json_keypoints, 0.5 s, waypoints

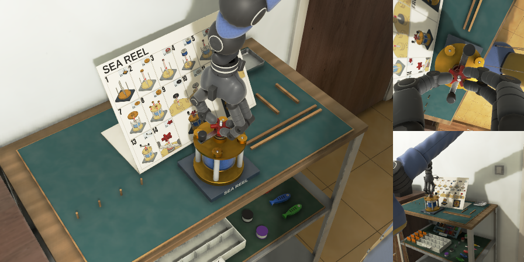R 621 -45 172, 1 1 -100, -99 -16 -1, 20, tips 0 -23 158, 15 18 159, -15 21 160. Base. Camera 54 594 1039, 49 -49 -72, -70 -72 1
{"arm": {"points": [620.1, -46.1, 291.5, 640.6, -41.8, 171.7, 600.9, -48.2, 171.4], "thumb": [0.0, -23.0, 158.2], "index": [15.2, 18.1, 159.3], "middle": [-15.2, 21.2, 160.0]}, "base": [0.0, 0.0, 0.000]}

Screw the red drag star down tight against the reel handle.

{"arm": {"points": [621.4, -46.0, 292.4, 640.9, -44.8, 172.4, 601.8, -46.3, 172.4], "thumb": [0.0, -23.9, 158.3], "index": [15.2, 19.1, 159.3], "middle": [-15.2, 22.3, 160.1]}}
